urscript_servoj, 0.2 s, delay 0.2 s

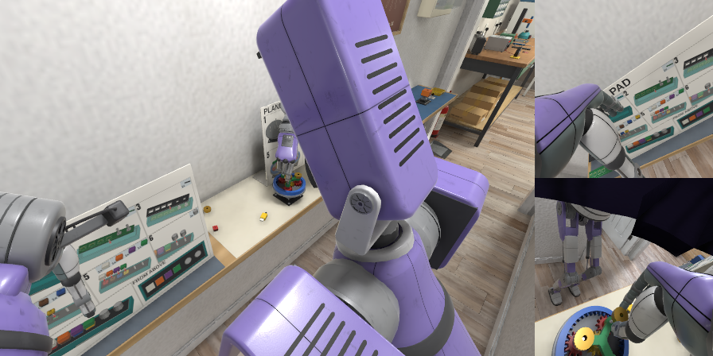R joints 116 64 -89 83 127 -97 -98, 446 -310 997, 0 1 -100, -49 87 1, 11, tips 15 28 124, 16 63 126, 7 45 63, -11 42 56. L joints 38 102 23 129 96 -81 43, 391 308 1173, 0 0 -100, -100 0 0, 96, tips 15 12 123, 21 -106 124, 4 -106 125, -13 -107 122. Torso joints 424. Base. Camera 33 302 1544, 50 -62 -61, -76 -65 3
servoj([2.0325, 1.1200, -1.5524, 1.4473, 2.2155, -1.6960, -1.7144]) # right
rq_move(227) # right
set_thumb([0.015, 0.028, 0.124]) # right
set_index([0.016, 0.063, 0.126]) # right
set_middle([0.007, 0.045, 0.063]) # right
set_ring([-0.011, 0.042, 0.056]) # right
servoj([0.6598, 1.7752, 0.3998, 2.2440, 1.6780, -1.4107, 0.7500]) # left
rq_move(0) # left
set_thumb([0.015, 0.012, 0.123]) # left
set_index([0.021, -0.106, 0.124]) # left
set_middle([0.004, -0.106, 0.125]) # left
set_ring([-0.013, -0.107, 0.122]) # left
set_torso([0.424])
set_base([0.000, 0.000, 0.0000])

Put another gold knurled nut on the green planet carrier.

servoj([2.0252, 1.1211, -1.5538, 1.4507, 2.2026, -1.6902, -1.7149]) # right
rq_move(255) # right
set_thumb([0.016, 0.040, 0.122]) # right
set_index([0.017, 0.051, 0.122]) # right
servoj([0.6589, 1.7755, 0.3998, 2.2445, 1.6781, -1.4102, 0.7504]) # left
set_base([0.000, 0.000, 0.0002])
